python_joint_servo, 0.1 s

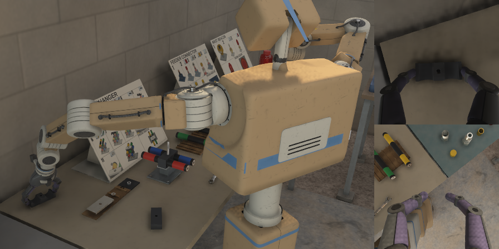R joints 130 59 -120 129 -76 -2 -103, 382 -370 242, 34 -6 -94, -18 -98 0, 35, tips 0 -26 146, 0 25 146. L joints 81 60 -124 59 -27 7 -155, 467 607 20, 40 10 -91, 24 -97 0, 87, tips 0 56 146, 0 -47 146. Torso joints 590. Base. Camera -832 856 894, 76 -49 -43, -53 -85 4
right.servo_j([2.262, 1.030, -2.101, 2.246, -1.332, -0.039, -1.802])
right.gripper.move(0.035)
right.move_thumb(0.000, -0.026, 0.146)
right.move_index(0.000, 0.025, 0.146)
left.servo_j([1.421, 1.054, -2.169, 1.029, -0.474, 0.122, -2.712])
left.gripper.move(0.087)
left.move_thumb(0.000, 0.056, 0.146)
left.move_index(0.000, -0.047, 0.146)
torso.move(0.590)
base.move(0.000, 0.000, 0.000)

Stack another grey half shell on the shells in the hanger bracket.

right.gripper.move(0.034)
right.move_index(0.000, 0.026, 0.146)
left.servo_j([1.430, 1.059, -2.169, 1.037, -0.481, 0.119, -2.714])
left.gripper.move(0.072)
left.move_thumb(0.000, 0.038, 0.146)
left.move_index(0.000, -0.020, 0.143)
base.move(0.000, 0.000, -0.001)
